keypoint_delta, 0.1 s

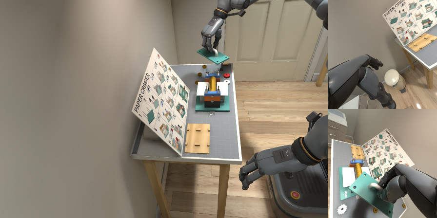R 151 591 995, 0 100 0, -84 0 -54, 7, tips 17 35 123, 24 58 124, 6 58 125, -14 43 56. L 199 611 333, 0 100 0, 100 0 -9, 96, tips 17 13 122, 29 -106 123, 6 -107 125, -18 -107 121. Base. Camera 1609, -9 69 72, 99 14 0

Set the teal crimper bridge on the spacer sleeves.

R496486469496500494505500507t502515495i499492497m500493497r500500500 L500500500 B500500500
